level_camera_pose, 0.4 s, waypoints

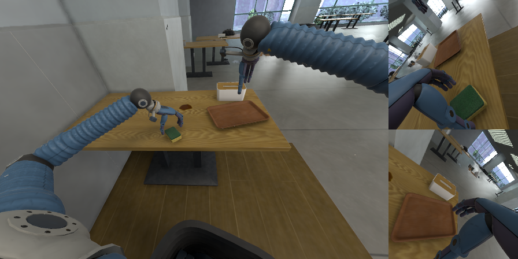R 212 265 602, 0 100 0, 39 0 92, 116, tips 15 -27 139, 23 111 142, 6 111 142, -11 111 137. L -152 466 547, 0 100 0, -82 0 -57, 93, tips 15 13 142, 23 -95 142, 6 -96 142, -10 -97 137. Camera 532, -4 66 75, 100 6 0
R553566400500600500539500592116t500500500i500500500m500500500r500500500 L462616387500600500418500443093t500500500i500500500m500500500r500500500

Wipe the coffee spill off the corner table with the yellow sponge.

L462621387500600500418500443083t500493500i500505500m500506500r500505500
